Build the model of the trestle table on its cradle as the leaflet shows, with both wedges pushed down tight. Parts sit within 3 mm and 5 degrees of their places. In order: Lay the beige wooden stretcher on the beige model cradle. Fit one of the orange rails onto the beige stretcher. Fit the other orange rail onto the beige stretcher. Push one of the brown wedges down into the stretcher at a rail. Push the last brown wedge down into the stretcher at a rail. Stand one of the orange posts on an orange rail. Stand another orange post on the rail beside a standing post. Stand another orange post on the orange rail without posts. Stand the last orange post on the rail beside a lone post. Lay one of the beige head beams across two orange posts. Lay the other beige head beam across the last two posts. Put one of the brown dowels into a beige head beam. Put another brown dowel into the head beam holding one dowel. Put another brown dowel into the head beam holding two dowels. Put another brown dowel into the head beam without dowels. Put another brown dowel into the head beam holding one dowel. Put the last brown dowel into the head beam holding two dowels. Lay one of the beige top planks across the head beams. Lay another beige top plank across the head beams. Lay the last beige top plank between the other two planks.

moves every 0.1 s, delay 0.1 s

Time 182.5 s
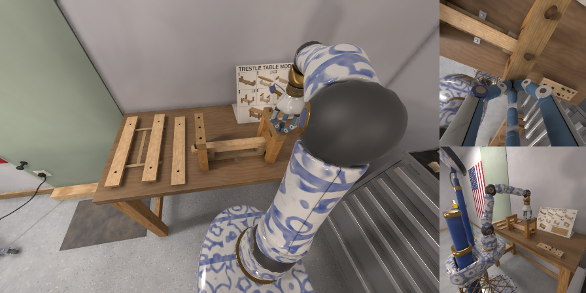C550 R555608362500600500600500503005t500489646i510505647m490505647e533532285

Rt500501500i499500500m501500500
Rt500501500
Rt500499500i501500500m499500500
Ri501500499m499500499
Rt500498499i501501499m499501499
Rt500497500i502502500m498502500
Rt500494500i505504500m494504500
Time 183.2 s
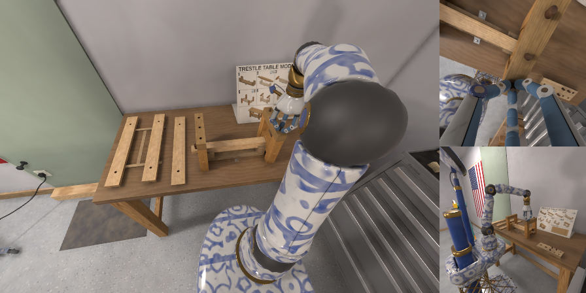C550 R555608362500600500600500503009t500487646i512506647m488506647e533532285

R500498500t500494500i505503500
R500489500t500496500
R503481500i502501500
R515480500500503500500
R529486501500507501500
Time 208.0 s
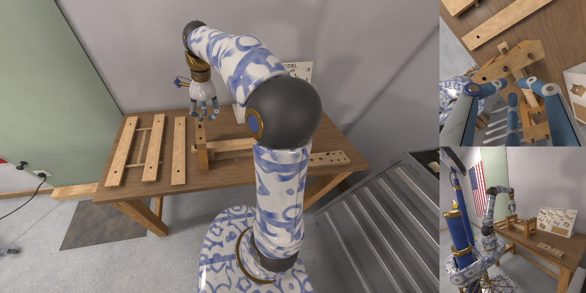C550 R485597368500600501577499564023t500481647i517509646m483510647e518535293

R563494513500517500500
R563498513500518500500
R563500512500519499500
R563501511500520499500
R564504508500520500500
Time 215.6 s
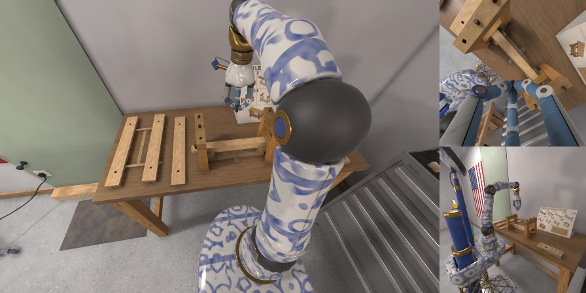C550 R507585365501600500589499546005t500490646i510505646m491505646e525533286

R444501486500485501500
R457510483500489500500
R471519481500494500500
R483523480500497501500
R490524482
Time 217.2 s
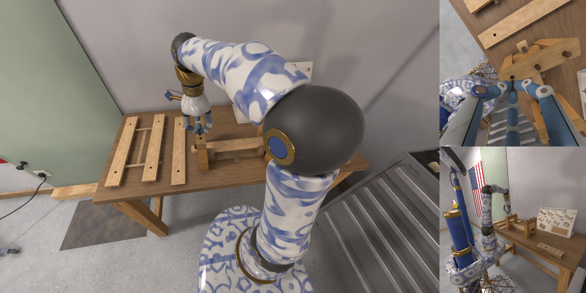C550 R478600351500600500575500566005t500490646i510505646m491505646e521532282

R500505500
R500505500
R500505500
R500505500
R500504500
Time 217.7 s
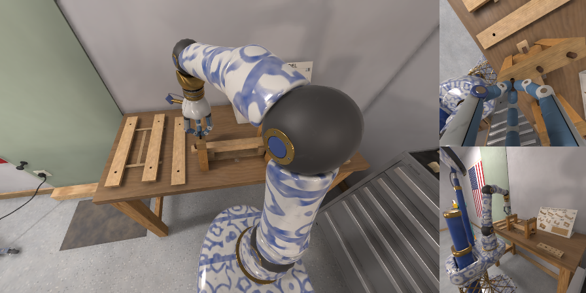C550 R478603351500600500575499566005t500490646i510505646m491505646e521532282

R500504500
R500504500
R500505500
R500505500
R500505500
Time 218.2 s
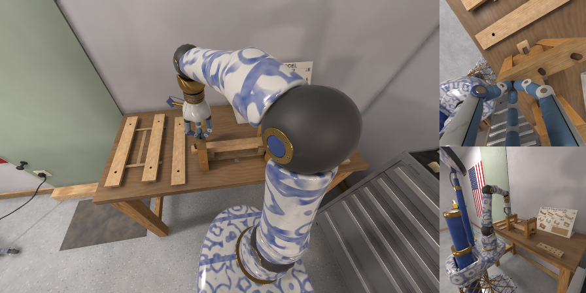C550 R478606351500600500575499566005t500490646i510505646m491505646e521532282

R500505500
R500503500
hold
hold
R500500500t500500501i499500500m501500500
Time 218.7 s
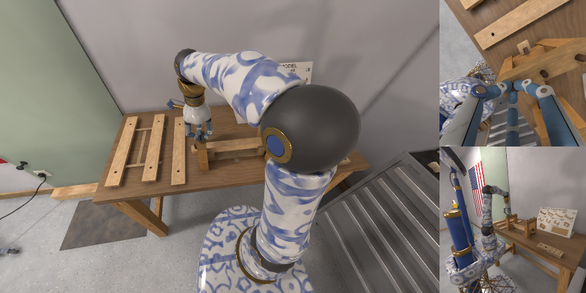C550 R478608351500600500575499566005t500490646i510505646m491505646e521532283

Rt500500501i499500500m501500500
Rt500499500i501500500m499500500
Rt500499499i501500499m499501499
Rt500498499i502501499m498501499
Rt500497500
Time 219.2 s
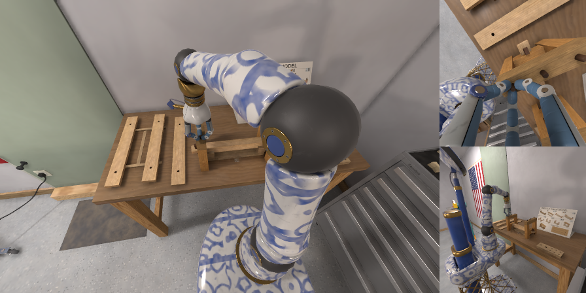C550 R478608351500600500575499566009t500488646i511506646m489506646e521532283

Rt500494500i505503500m495503500
R500499500m495503501
R500494500t500495501
R500490500
R501489500t500499500
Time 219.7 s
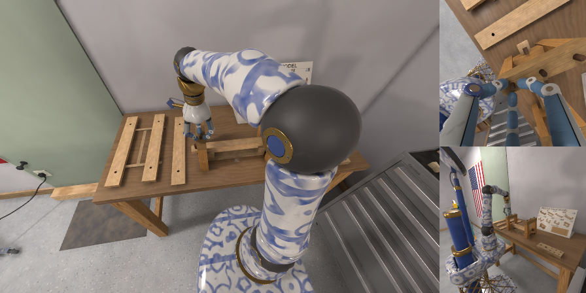C550 R478606351500600500575499566021t500481647i516509646m484509647e521532282

R501491501
R500495501
hold
hold
hold
R496499502500494500500t500494500i505504500m495503500
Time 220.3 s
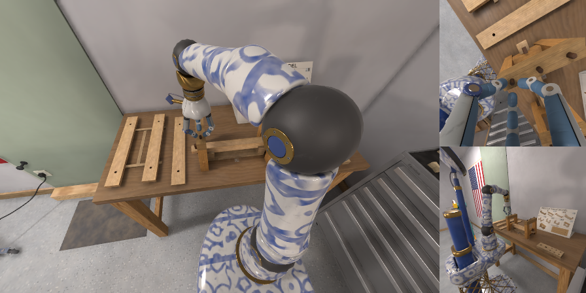C550 R478603351500600500575499566022t500481646i516509646m483509647e521532282

R491497504500487500500t500488500i510506500m490506500
R486495507500481500500t500484500i514508501m486508500
R482494509500476500500t500483500i516509501m484509500
R479494511500473500500t500483500i516509500m484510500
R478494512500471500500t500483500i516510500m484510500
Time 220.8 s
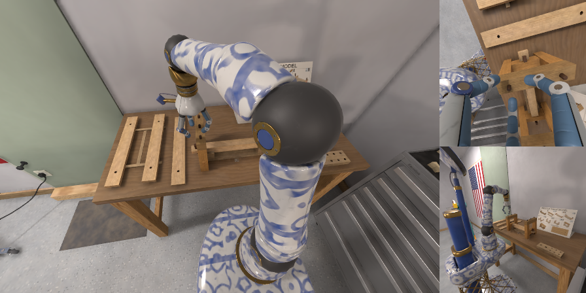C550 R472601354500600500554499584053t500464647i530517647m470517647e518534287

R479493511500471500500t500484500i515509500m485509500
R479493511500471500500t500490500
R480494510500473500500
R483495509500477500500
R488496506500483500500
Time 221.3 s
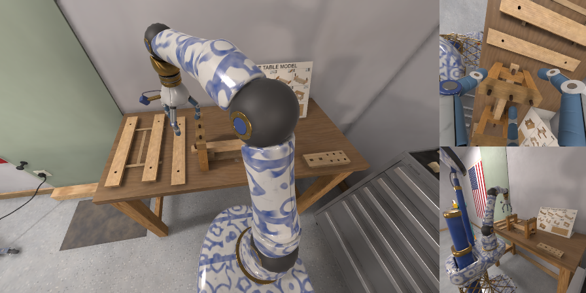C550 R460598360501600500502500600096t500444647i549528647m451528647e512538297

R491497504500489501500
R495499502500494501500
hold
hold
hold
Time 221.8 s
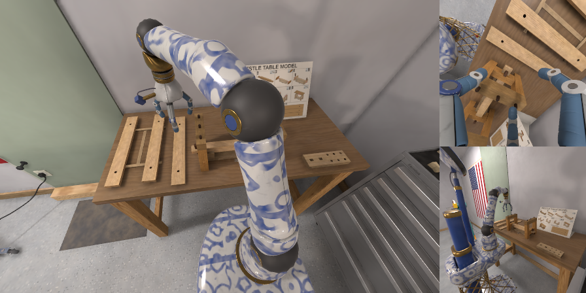C550 R456597362500600500482500598097t500443647i549529647m451529647e509540301

B500502500
B501509500
B502519500
B503528500
B504536500
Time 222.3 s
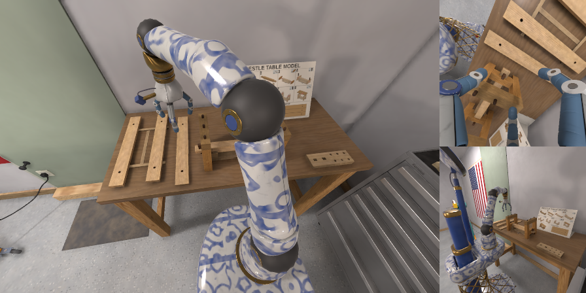C550 R456597362500600500483500598097t500443647i549529647m451529647e511540300

B505542500
B505546500
B505548501
B505549501
B505546500
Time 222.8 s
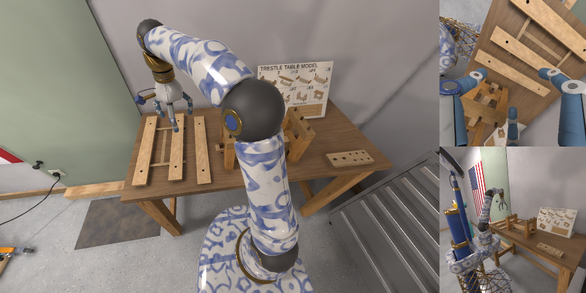C550 R456597362500600500483500598097t500443647i549529647m451529647e512540301

B505541500
B504535500
B503527500
B502518500
R502499500
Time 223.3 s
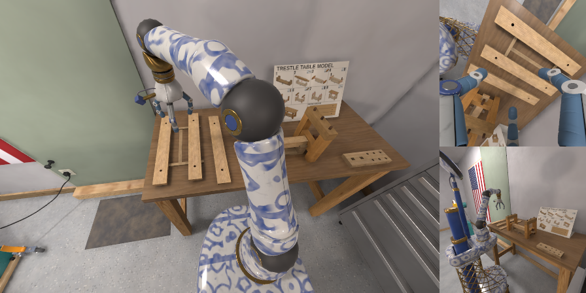C550 R456597362500600500483500598097t500443647i549529647m451529647e511540301

hold
hold
hold
hold
hold
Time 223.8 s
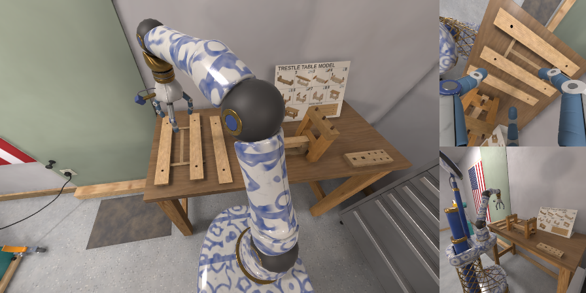C550 R456597362500600500483500598097t500443647i549529647m451529647e509540300

hold
hold
R495508503500493500500
R490516505500486500500
R486522507500482500500
R485524508500479500500
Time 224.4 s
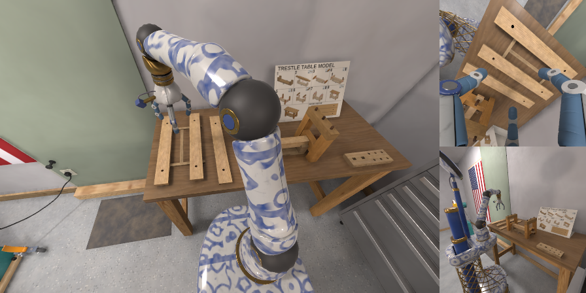C550 R454600363500600500472500596097t500443647i549529647m451529647e508541302

R485524508500479500500
R485524508500479500500
R485525508501479500500
R485525508500479500500
R484524508500479501500
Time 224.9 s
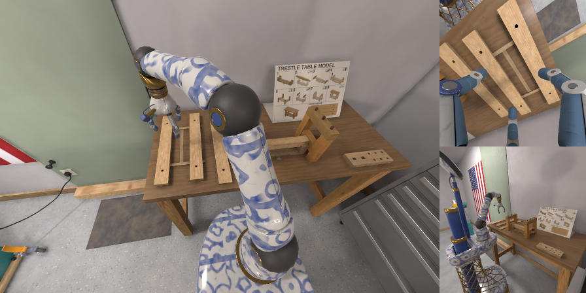C550 R446614367501600500437500577097t500443647i549529647m451529647e503548310

R484525509500479501500
R485525508501479500500
R485524508501479500500
R485524508500479500500
R485525508500479501500
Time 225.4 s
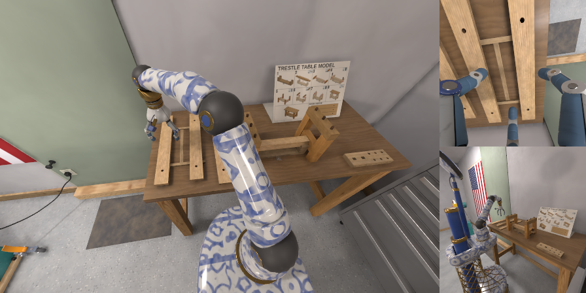C550 R437628372501600500411501545097t500443647i549529647m451529647e497557318

R485525508500479501500
R485524508500479500500
R484525508501479500500
R485524508501480500500
R488520506500483500500
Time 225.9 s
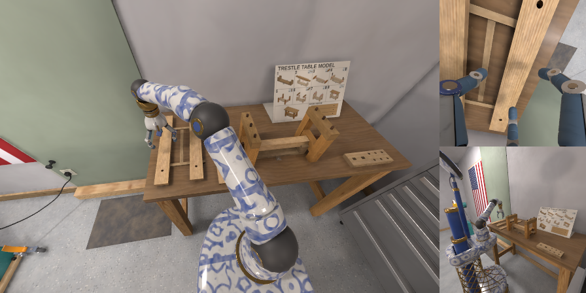C550 R428642376500600500400500506097t500443647i549529647m451529647e490569325

R491515504500487501500
R495508503501493501500
hold
hold
hold
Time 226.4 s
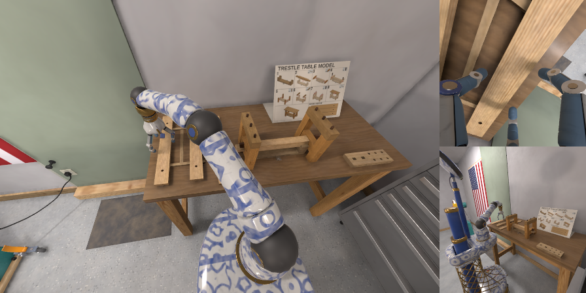C550 R424649379500600500401500485097t500443647i549529647m451529647e486576328

R500505500
R500510500
R500511500
R501510501
hold
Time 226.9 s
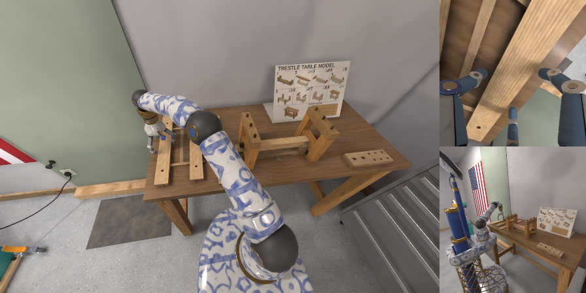C550 R424652379500600500401500486097t500443647i549529647m451529647e486577328

R500501500
hold
hold
Rt500512500i491495500m509495500
Rt500514500i488493500m512493500
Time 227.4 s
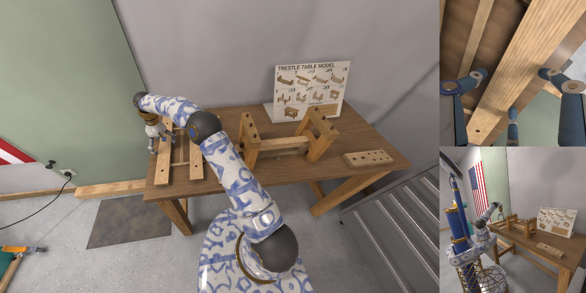C550 R424654379500600500401500486097t500443647i549529647m451529647e486577328

Rt500511500
Rt500506500m506496500
Rt500509499i493495499m507495499
Rt500513498i492493498m508493498
Rt500515497i492491498m509491498
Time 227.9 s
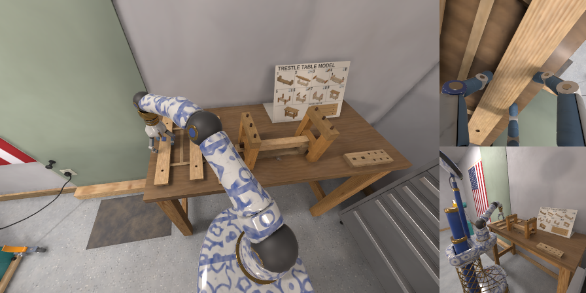C550 R424654379500600500401500486074t500454647i538524647m462524647e486577328

Rt500517496i493489497m508489497
Rt500519496i495488498m506488498
Rt500521495i496487498m505486498
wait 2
R500487500
R503473499500501500500
R518463497500506500500
R535459496500511500500
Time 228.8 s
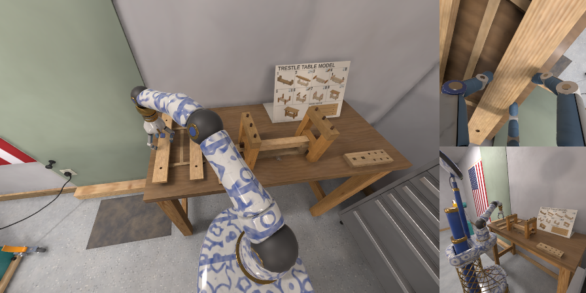C550 R426646378500600500401500488071t500455647i536523646m464523646e487575327

R547458495499514500500
R552460493499516500500
R553462493499517499500
R554461493499517499500
R554461493499517499500
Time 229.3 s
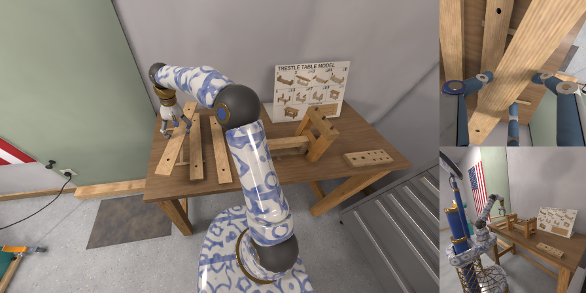C550 R452624376499600500401499516071t500455647i536523646m464523646e506553318

R554462493499517499500
R553464493499517499500
R552467493499516499500
R551472493499516499500
R550476494499516499500
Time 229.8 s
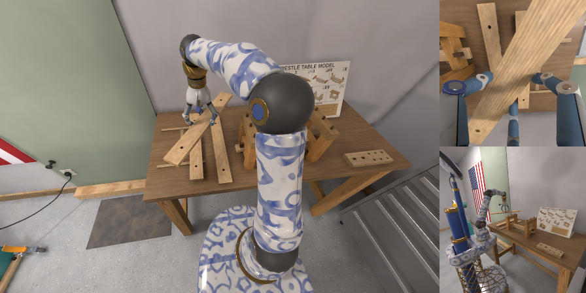C550 R480605372500600500411500546071t500455647i536523646m464523646e520539303

R549481494499515499500
R547484494499515499500
R545487494499514499500
R543490495500513499500
R540493495500513499500
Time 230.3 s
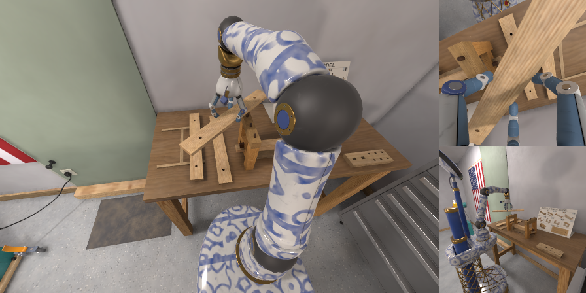C550 R506596369500600500427500569071t500455647i536523646m464523646e527534291

R538495495500512499500
R536497495499511500500
R535498495499511500500
R533500496500511499500
R532500496500510499500
